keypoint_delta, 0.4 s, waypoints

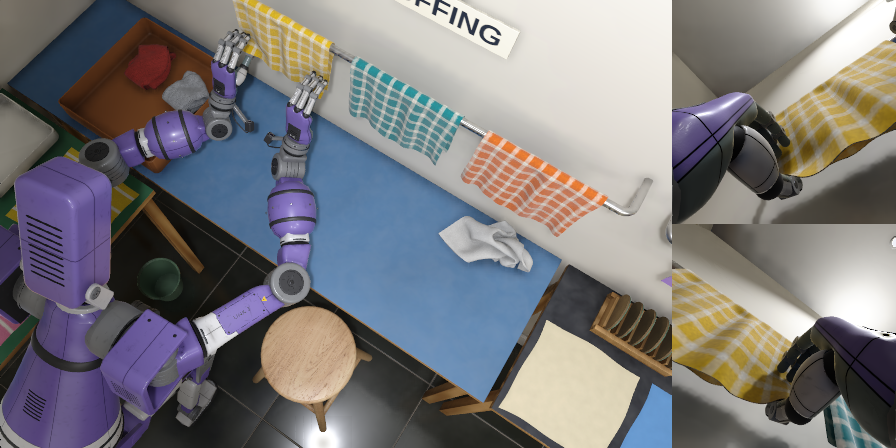R -33 1023 729, 53 -34 78, -20 -94 -28, 35, tips 15 20 124, 21 72 126, 4 67 125, -12 72 122. L -192 1031 840, 53 -34 77, 19 94 28, 35, tips 15 -21 124, 21 -75 126, 4 -67 125, -13 -71 122. Base. Camera 2126, 1 93 35, 100 -1 0

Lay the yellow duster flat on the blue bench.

R500503499496487497502515505t500508500i500490500m500492500r500490500 L500504499496485496502513505t500493500i500510500m500508500r500510500 B500500500
